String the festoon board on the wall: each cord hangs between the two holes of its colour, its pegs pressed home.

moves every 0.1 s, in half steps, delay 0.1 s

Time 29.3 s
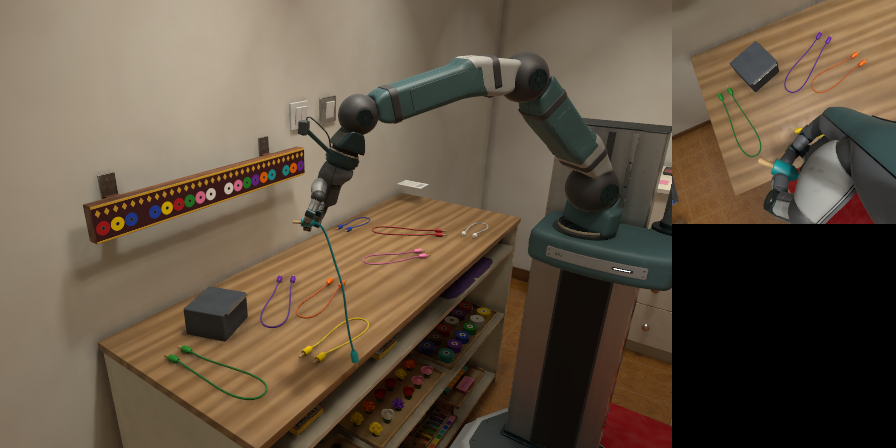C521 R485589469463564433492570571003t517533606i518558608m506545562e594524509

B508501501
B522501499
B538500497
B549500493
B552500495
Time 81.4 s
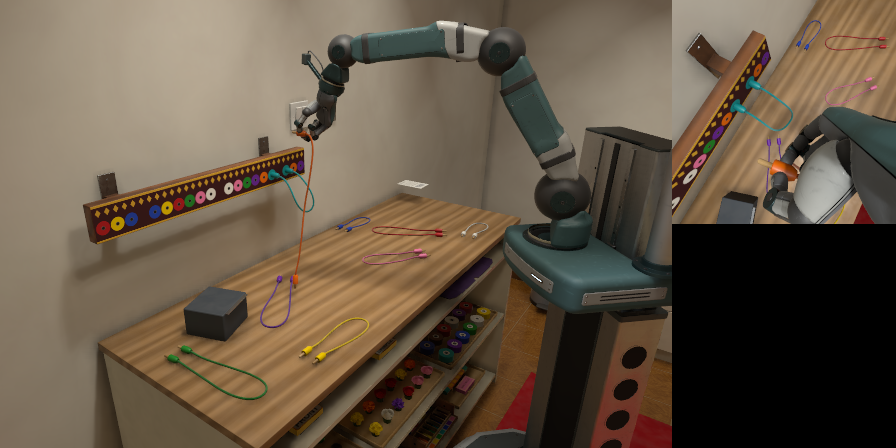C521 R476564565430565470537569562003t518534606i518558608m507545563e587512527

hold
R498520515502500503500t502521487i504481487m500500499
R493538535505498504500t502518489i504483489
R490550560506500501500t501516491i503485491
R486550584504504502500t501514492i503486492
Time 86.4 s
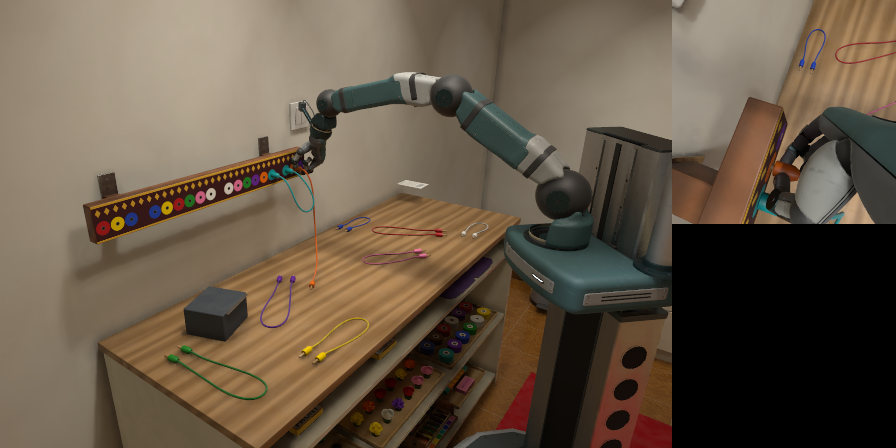C521 R469600613425565485548568556002t515535606i518559609m507545562e568538552

hold
hold
hold
R498500501500500500500t503515492i503484491
R503500498t500501499i500498499
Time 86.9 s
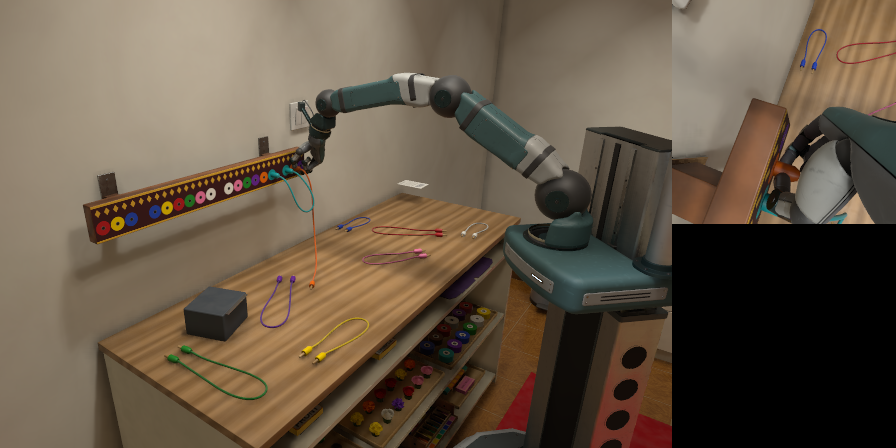C521 R468600613425564485548568556002t516535606i518559609m507545562e567539552

Rt500498500i500502500
R502502496t500496500i499504500
R512504488t500491500i499509499m500499502
R521504480t500490500i498510498m500499507
R525500475t501495500i499506499m500498507
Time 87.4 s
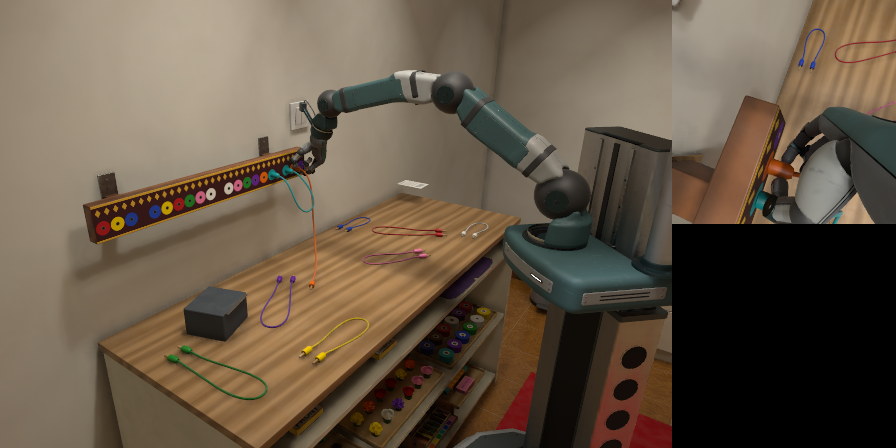C521 R470600611425564485548568556012t516528607i517566609m507545564e569536551

R522498475500498500500m500499507
R510492478t501501500i500499500m500500505
R497486480500496500500m500500504
R491486485
R492490491
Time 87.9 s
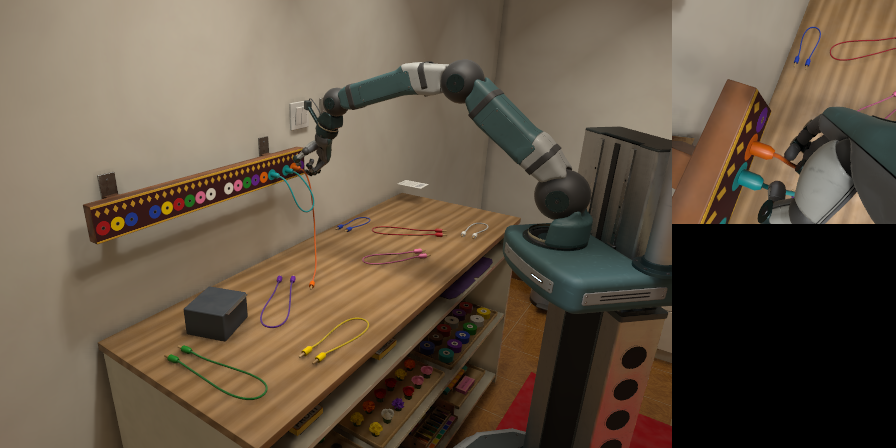C521 R473597606425564484546568557016t517525606i517569608m507543573e573529547

R490496499i500499500
R485500507
R481502512
R482502513
R482502513
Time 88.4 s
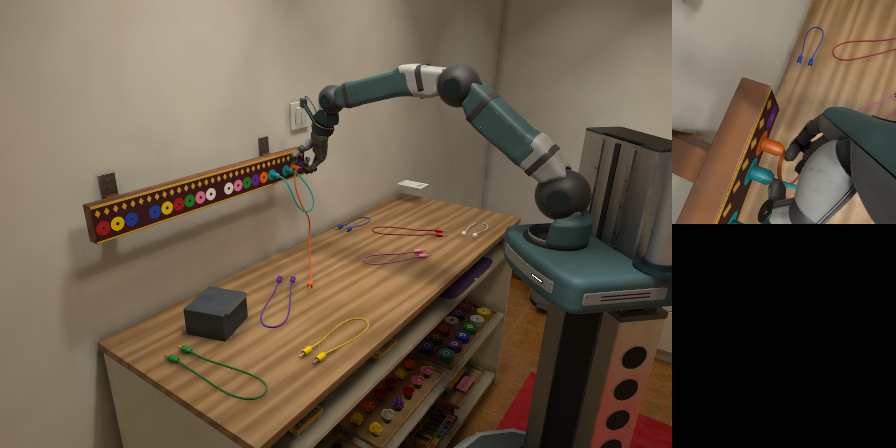C521 R470596606425564483546568557015t517525606i517568607m507543574e571532547

R481504514
hold
hold
hold
R484504512
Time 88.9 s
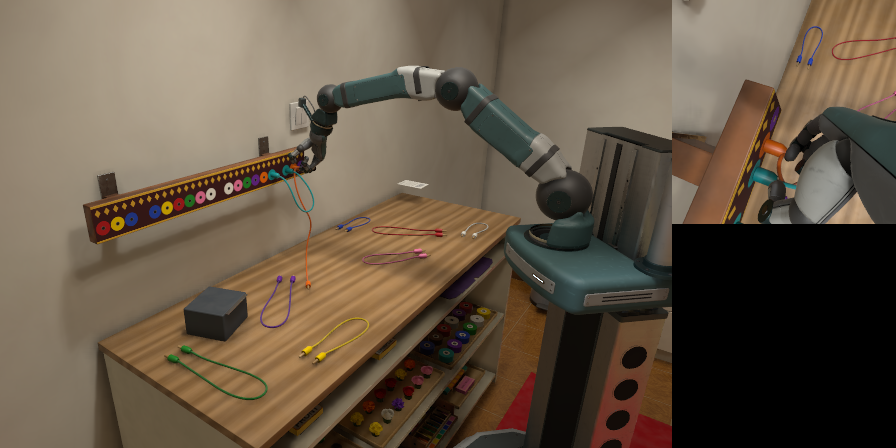C521 R469596606425565484547568556015t517525606i517568607m507543574e569534548

Ri500501502
hold
hold
hold
hold
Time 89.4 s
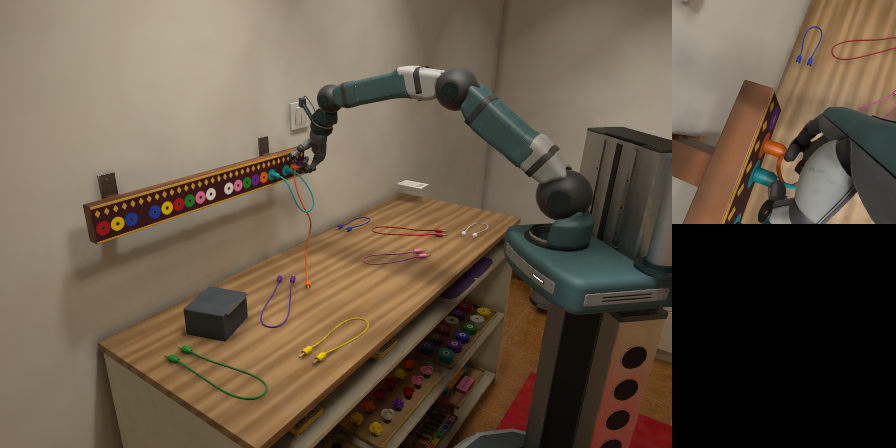C521 R469596607425565484547568555015t517525606i517567607m507543574e569534548

Ri499502502
hold
Ri499503503
R491502508
R511498498
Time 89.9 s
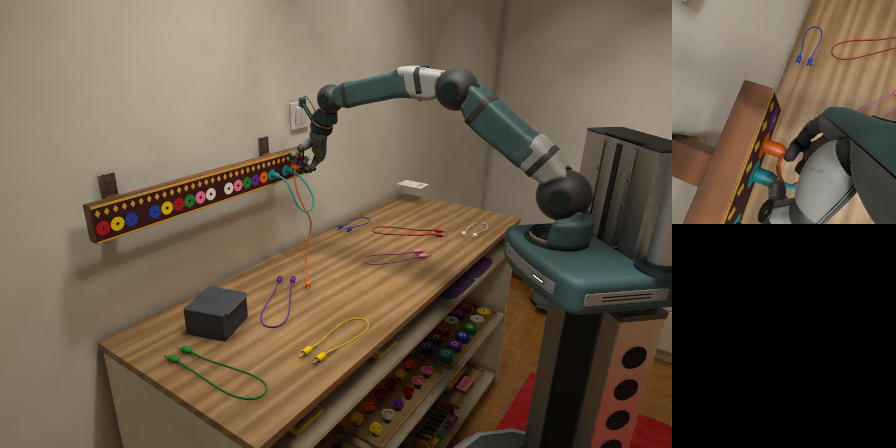C521 R469596607425565484547568556015t517525606i517568607m507543574e569534548

R532494495503498501500i500503502
R551482504502502499500
R569478505504496500500i500500499
R582492492515478498500i500498498
R584514472523460495500
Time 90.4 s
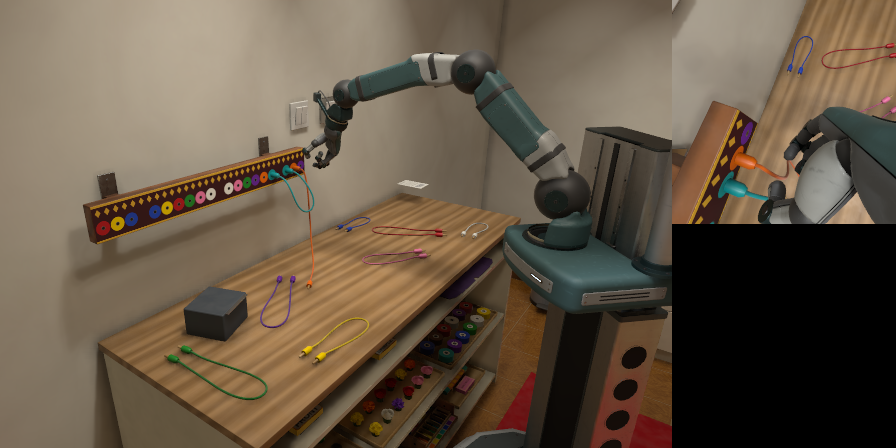C521 R482592607425565485545567559017t517525606i517570609m507543574e578524545

R569538460526450493500
R553554456531444493500
R544562457532442492500
R538562455531444490500
R532560452531444490500
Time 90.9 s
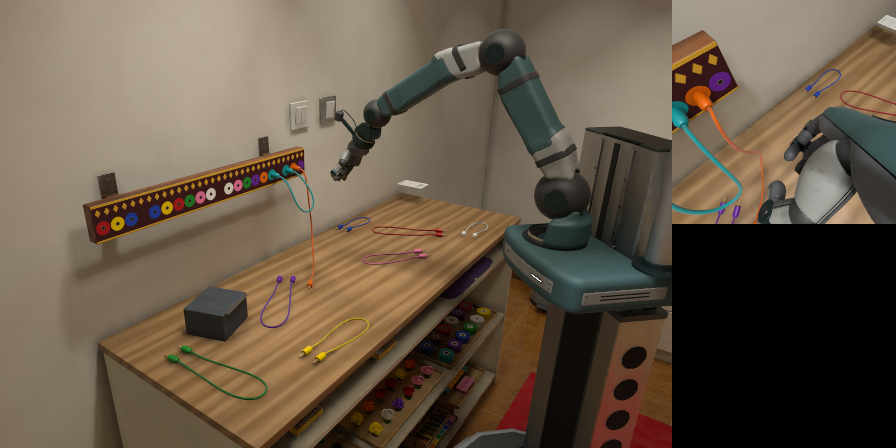C521 R499604595441575471512544589016t517525606i517569608m507543574e591513537

R527560453534444491500
R525562452534444491500
R519562451533446489500
R513564452535446488500
R505564455536446490500
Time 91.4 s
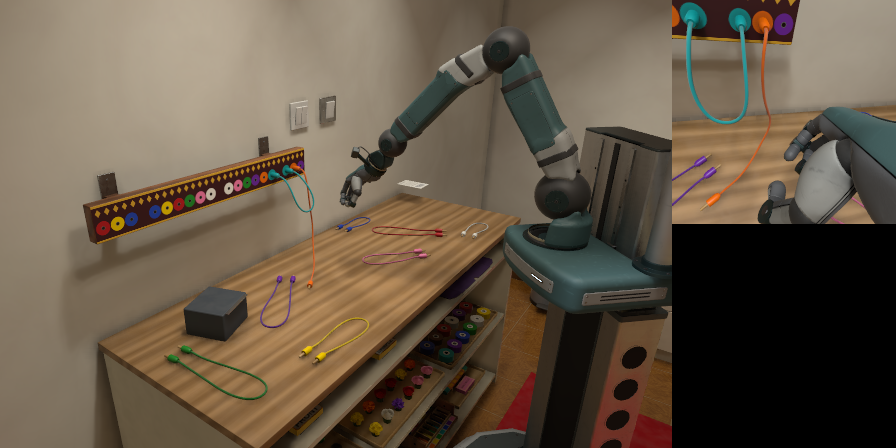C521 R506621583464589472466516593016t517525606i517569608m507543574e592512535

R499566456536446490500
R491566459535446488500
R484568463535446488500
R476566465535446488500
R468562471538446489500
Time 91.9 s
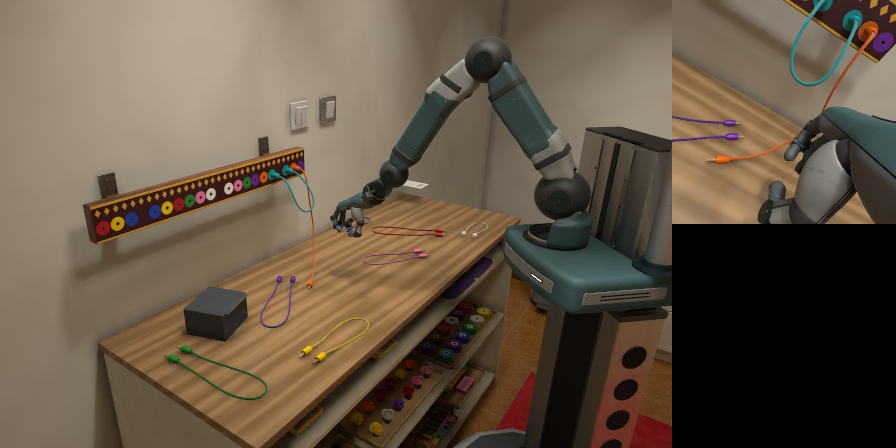C521 R504640572486599494422493562016t517525606i517569608m507543574e581519537

R460558477538448489500
R452554483537448487500
R443552488538448486500
R433552494538448486500
R430556501537452487500
